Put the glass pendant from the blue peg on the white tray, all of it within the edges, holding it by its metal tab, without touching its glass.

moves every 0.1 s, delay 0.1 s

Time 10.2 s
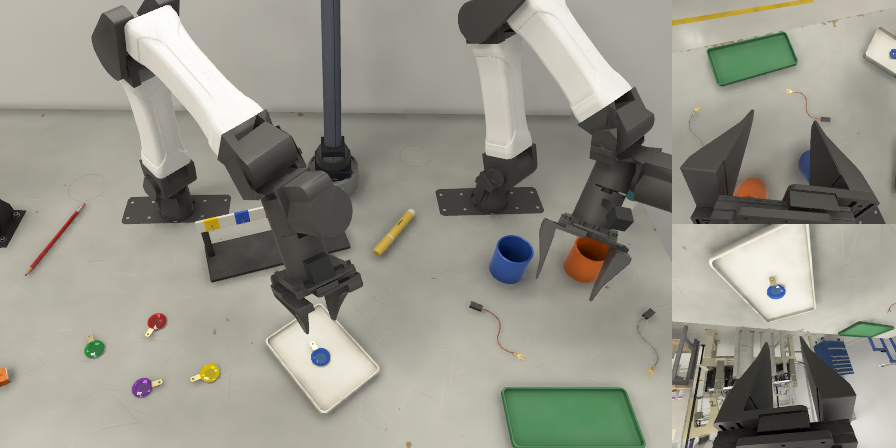C550 R497660341534578448588493547040 L586660356472577442413505549075

hold
hold
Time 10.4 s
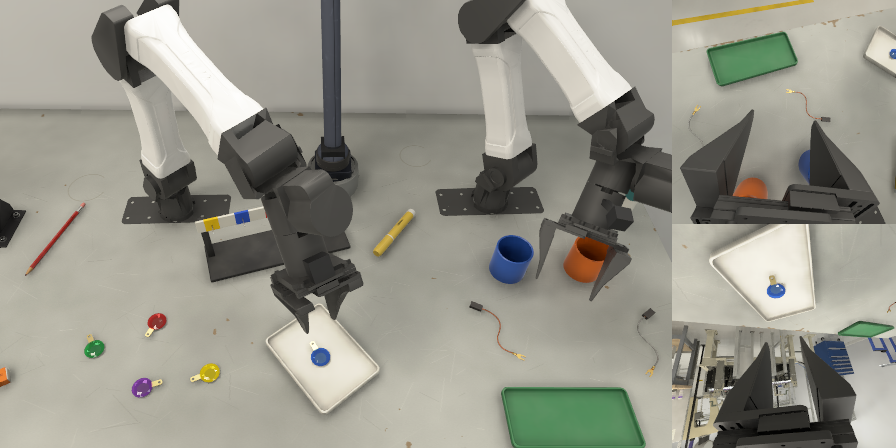C550 R497660341534578448588493547040 L586660356472577442413505549075

hold
hold
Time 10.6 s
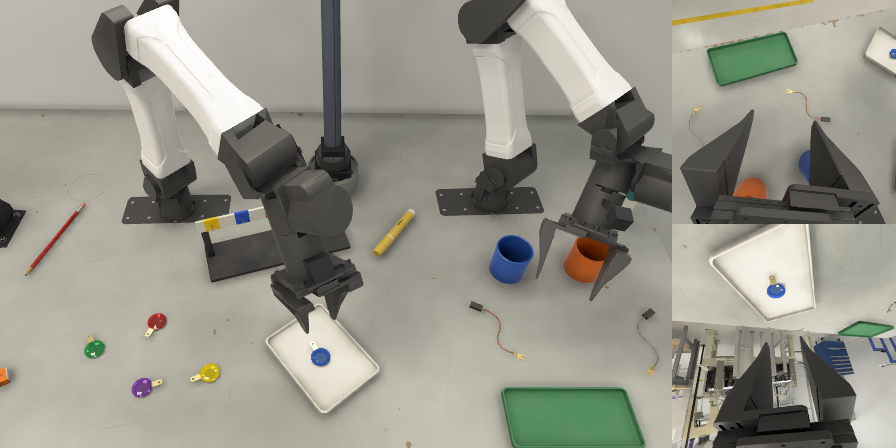C550 R497660341534578448588493547040 L586660356472577442413505549075

hold
hold
